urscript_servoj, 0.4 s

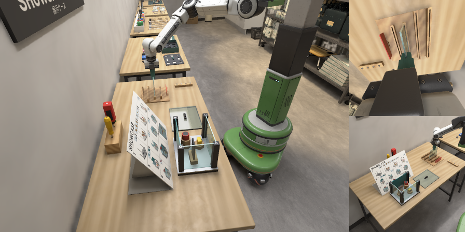R joints 70 88 -124 85 90 -55 -54, 777 -364 150, 0 -1 -100, 94 -35 1, 2. Torso joints 593. Base. Camera 1187 867 768, -33 -73 -60, -90 44 -4
servoj([1.2197, 1.5357, -2.1721, 1.4843, 1.5790, -0.9665, -0.9423])
rq_move(249)
set_torso([0.593])
set_base([0.000, 0.000, 0.0000])

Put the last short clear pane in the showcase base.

servoj([1.2333, 1.5638, -2.1535, 1.5154, 1.5921, -0.9898, -0.9377])
rq_move(255)
set_base([0.000, 0.000, -0.0001])
